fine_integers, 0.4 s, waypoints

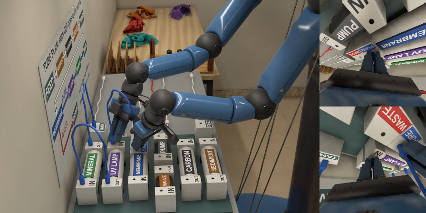R 704 107 98, 42 28 -86, -57 82 -1, 13. L 635 162 94, 30 -41 -86, 82 58 1, 13. Base. Camera 769 1288 848, -16 -86 -48, -98 20 -3
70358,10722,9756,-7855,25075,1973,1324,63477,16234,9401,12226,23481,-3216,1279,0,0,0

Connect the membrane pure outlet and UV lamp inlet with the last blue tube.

70671,10332,7925,-10768,24467,2600,17,63998,16662,7882,14969,22406,-3788,0,44,8,5
